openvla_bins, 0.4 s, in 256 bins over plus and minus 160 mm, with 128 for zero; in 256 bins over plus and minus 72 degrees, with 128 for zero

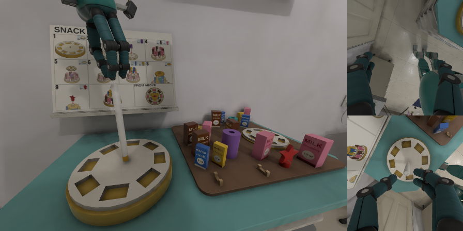R -137 -98 252, 3 90 43, 77 25 -59, 34, tips 0 -26 145, 12 25 146, -12 25 147. L -384 -21 -123, 0 95 31, 82 -18 54, 126, tips 0 75 145, 12 -74 147, -12 -74 147. Base. Head -35 18. Camera 264, 0 -95 -31

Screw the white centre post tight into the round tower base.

129 128 132 117 131 133 68 128 128 128 128 128 128 128 128 128 128 128 128 128 128 128 255 128 128 128 128 128 128 128 128 128 128 128 128 128 128
